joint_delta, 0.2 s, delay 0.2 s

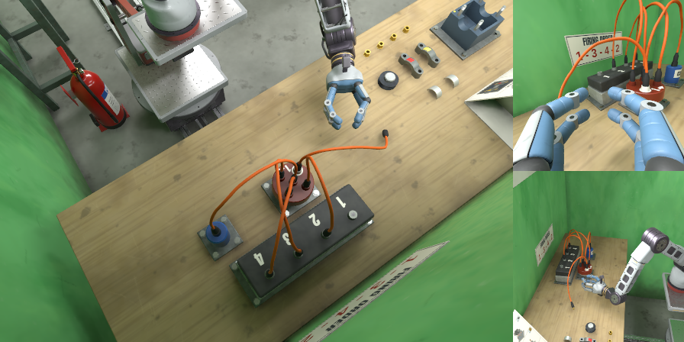R joints -36 47 109 74 -76 74, 919 172 128, 83 -55 -11, -56 -82 -12, 28, tips 19 -22 146, 18 22 147, -18 22 146, -18 -22 147. Torso joints 394. Base. Camera 1145 -248 926, -29 18 -94, 56 83 -2

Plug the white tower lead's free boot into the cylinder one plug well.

R440570234817531387499t500501500i500500500m500500500r500500499 B500500500
